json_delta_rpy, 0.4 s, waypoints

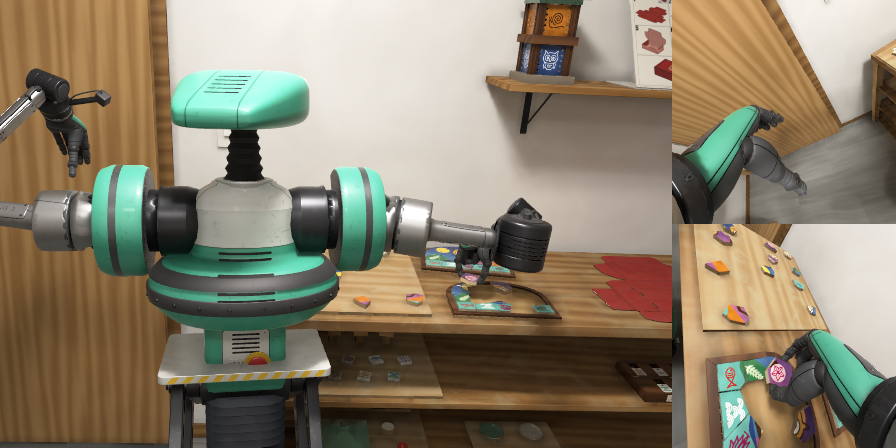R 344 -579 72, 2 1 -100, 76 65 2, 26, tips 15 17 125, 15 72 126, 6 45 63, -10 42 56, -22 42 51. L 447 373 329, 1 0 -100, -100 0 -1, 96, tips 15 12 123, 21 -106 124, 4 -106 125, -13 -107 122, -28 -104 102. Base. Camera -942 15 681, 93 -17 -33, -16 -99 5

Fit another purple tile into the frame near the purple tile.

{"right": {"position": {"x": -8.2, "y": -121.0, "z": -5.9}, "rotation": {"roll": -0.5, "pitch": -0.3, "yaw": -23.4}, "grip": 0.12, "thumb": {"thumb_x": 0.6, "thumb_y": 9.6, "thumb_z": -1.2}, "index": {"index_x": 0.7, "index_y": -8.3, "index_z": -1.2}, "middle": {"middle_x": 0.0, "middle_y": -0.4, "middle_z": 0.0}, "ring": {"ring_x": -0.1, "ring_y": 0.2, "ring_z": -0.4}, "little": {"little_x": 0.3, "little_y": 0.1, "little_z": 0.1}}, "left": {"position": {"x": 0.1, "y": 0.1, "z": -0.1}}, "base": {"forward": 0.0, "left": -0.1, "turn_left": 0.0}}
